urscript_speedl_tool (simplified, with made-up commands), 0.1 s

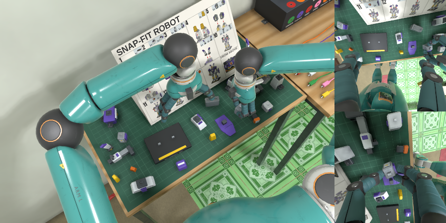R 139 836 448, 1 100 -4, 40 -4 -91, 20, tips 0 -21 145, 12 19 147, -12 14 146. L -28 692 387, 0 100 0, 94 0 34, 126, tips 0 75 145, 12 -74 147, -12 -74 147. Base. Camera 898, -11 88 47, 99 12 0

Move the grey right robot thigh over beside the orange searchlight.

right: speedl(in_tool([0.001, -0.001, 0.057, 0.00, 0.03, -0.01]), a=5)
right: rq_move(245)
right: set_thumb([0.000, -0.010, 0.000])
right: set_index([0.000, 0.000, 0.000])
right: set_middle([0.000, 0.000, 0.000])
left: speedl(in_tool([0.000, 0.000, 0.000, 0.00, 0.00, 0.00]), a=5)
left: rq_move(0)
left: set_thumb([0.000, 0.000, 0.000])
left: set_index([0.000, 0.000, 0.000])
left: set_middle([0.000, 0.000, 0.000])
set_base([0.000, 0.000, 0.00])
